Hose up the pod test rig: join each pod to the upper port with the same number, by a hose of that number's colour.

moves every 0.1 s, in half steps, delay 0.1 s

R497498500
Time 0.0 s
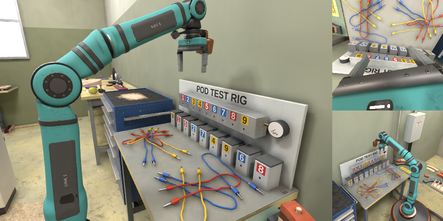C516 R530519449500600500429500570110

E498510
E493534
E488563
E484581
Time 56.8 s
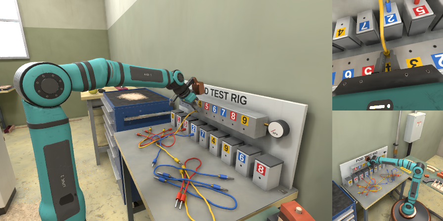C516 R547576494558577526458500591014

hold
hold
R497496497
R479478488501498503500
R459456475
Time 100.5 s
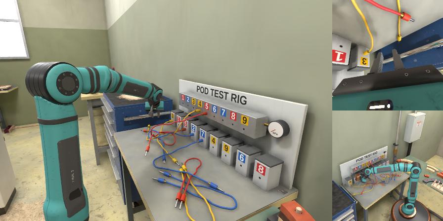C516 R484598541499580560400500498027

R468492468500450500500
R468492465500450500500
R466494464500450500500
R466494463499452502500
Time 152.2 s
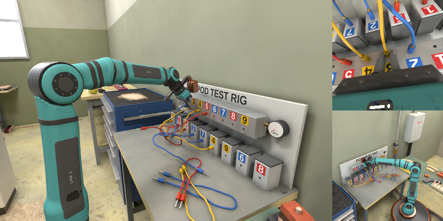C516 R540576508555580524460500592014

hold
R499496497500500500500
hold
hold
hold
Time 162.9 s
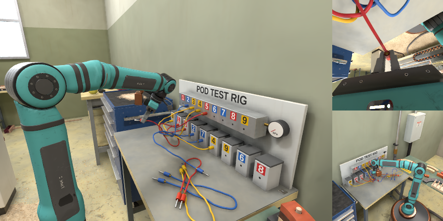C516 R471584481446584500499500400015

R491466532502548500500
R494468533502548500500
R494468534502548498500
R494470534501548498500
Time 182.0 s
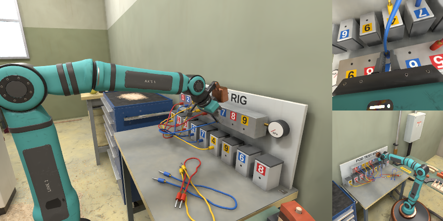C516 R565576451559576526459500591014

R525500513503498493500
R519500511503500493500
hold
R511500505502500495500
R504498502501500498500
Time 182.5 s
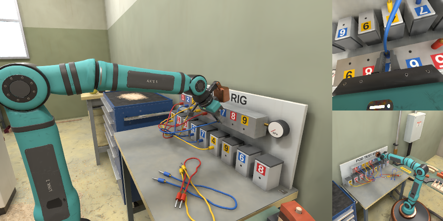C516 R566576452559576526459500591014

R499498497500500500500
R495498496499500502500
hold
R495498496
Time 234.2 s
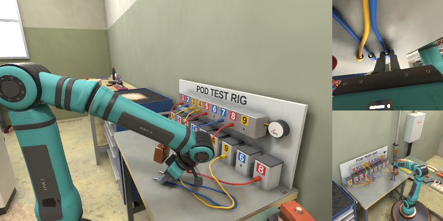C516 R496620407441576528457500410014

R510436488499538503500
R514438485499544503500
R518440481499546503500
R520442477498548501500
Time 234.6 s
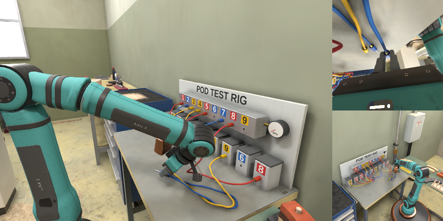C516 R498610405447575539440499420014

R524446476498548501500
R527448476499548501500
R531450474500548503500
R535454474500548503500
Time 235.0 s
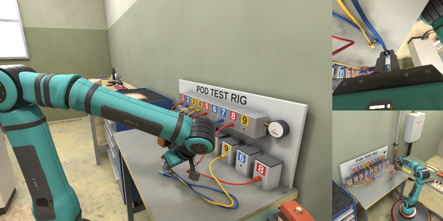C516 R502601401459575551420498440014

R537458472501548503500
R541462472498548503500
R544464472499548502500
R549468474499548502500
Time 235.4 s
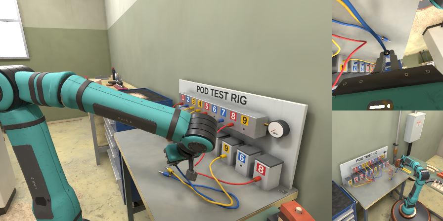C516 R509594397473574561407496464014

R549472475501548502500
R554478478501548502500
R556482481502548502500
R560490483500548502500
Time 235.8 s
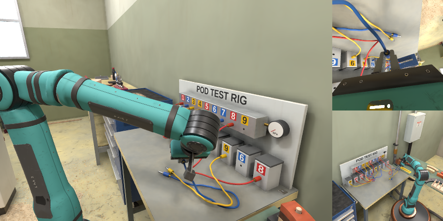C516 R517590393489574567401494491014

R560496487500548502500
R560502493500548502500
R560508497502548502500
R559512501502548502500
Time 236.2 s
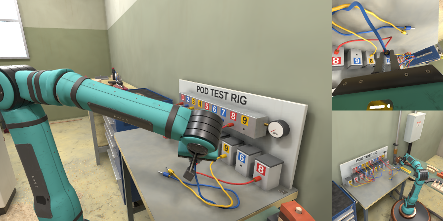C516 R528589391506574567402492518014

R559518505502548501500
R556520509502548499500
R555524512502548499500
R552526514502548499500
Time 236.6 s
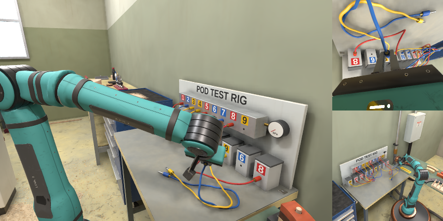C516 R537591391521573565409490541014

R551528519503548501500
R547530523503548501500
R545530525503550500500
R543532529503550500500
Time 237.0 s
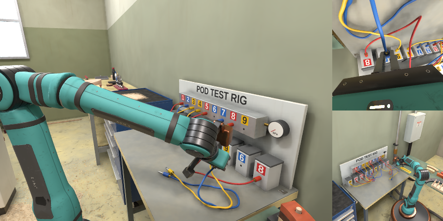C516 R547596394540572557426488567014

R542532532501548501500
R540534536500546500500
R544538541501540498500
R549542551501528498500
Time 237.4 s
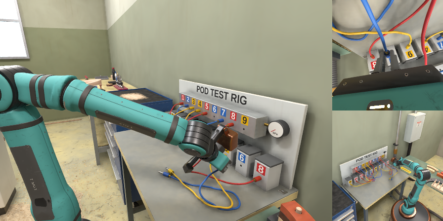C516 R555602399553572544448486584014

R551548557
R548546557
R537536548
R523520532
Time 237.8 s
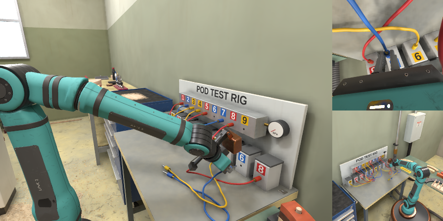C516 R563610408558572538459486590014

hold
hold
hold
hold
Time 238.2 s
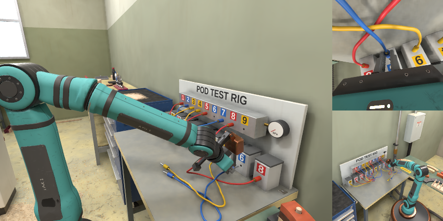C516 R566613412558572538459486590014

R504498502498498504500
R511498505498496505500
R516498508
R518496508
R520498509
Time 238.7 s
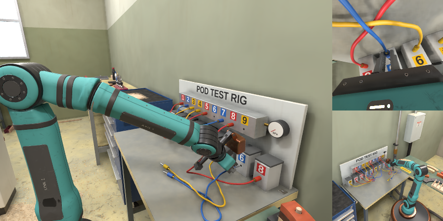C516 R568613413556574538458486590014

R523498511
R526498515501500498500
R528498515502500496500
R527498517
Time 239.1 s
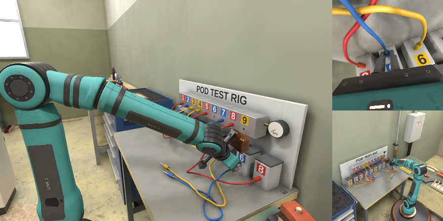C516 R572613414556574538458486590014

R531498519503500495500
R531498519
R535498521503500493500
R533498520
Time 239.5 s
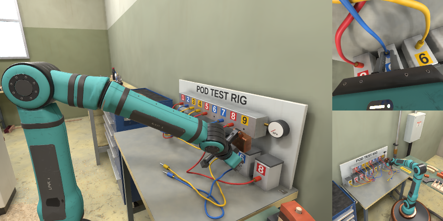C516 R574613415556574537458486590014

R527498517
hold
R518498513
R512498508504500495500
R504496502503500499500
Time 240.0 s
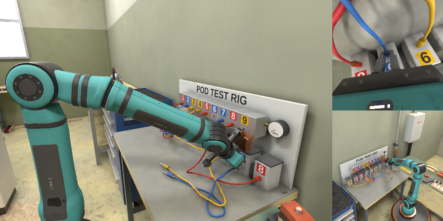C516 R576613416556574537458487590014

R498496499500500500500
R495496497499500502500
hold
R495496497
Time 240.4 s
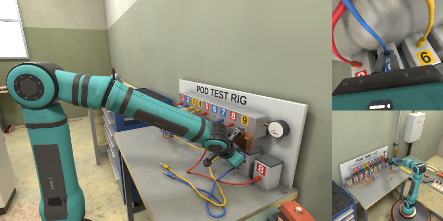C516 R576613416555575537458486590014

hold
hold
R495496497500500500513
hold
hold
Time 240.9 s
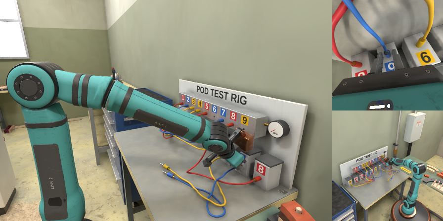C516 R576613416555575537458486590027

hold
R495482497
R486454493
R475418488500496500500
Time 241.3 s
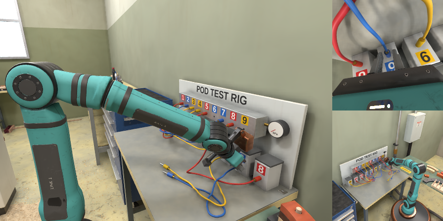C516 R575612416555575537458486590027

R467388487500492500500
R461374488498482499500
R455370491496470500500
R454376494496458500500
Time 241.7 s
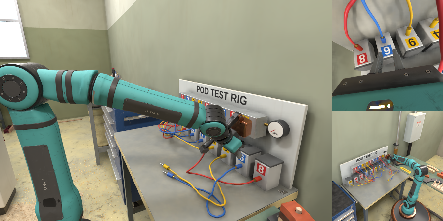C516 R570594414553575540453487587027

R452382495496452500500
R449392497496450499500
R446398499496450499500
R440406498496450499500
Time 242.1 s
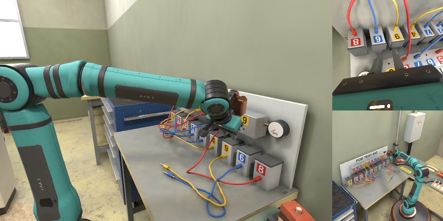C516 R562575413541576550431489572027

R436412498496450499500
R428422498496448498500
R422432498496448498500
R412448499496448498500
